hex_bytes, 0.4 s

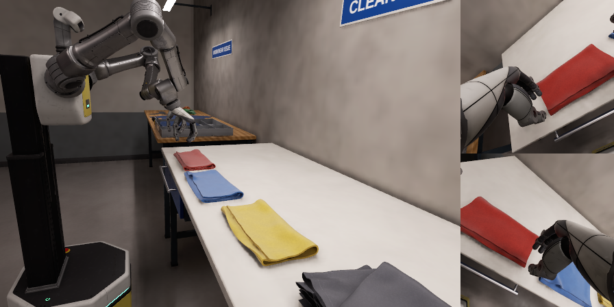R -211 256 1268, -13 99 -5, 93 14 33, 35, tips 14 26 134, 25 76 135, 6 77 135, -11 77 131. L -292 254 1495, -13 99 -5, -93 -14 -33, 35, tips 14 -25 134, 25 -76 136, 7 -77 135, -11 -76 132. Base. Camera 1227, 1 24 97, 100 -3 0

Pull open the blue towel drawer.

7FA7DD7F27FB800800AAB8008008008008008008008008008008008008068237F1805800800A818008008008008008008008008008008008004546EF800
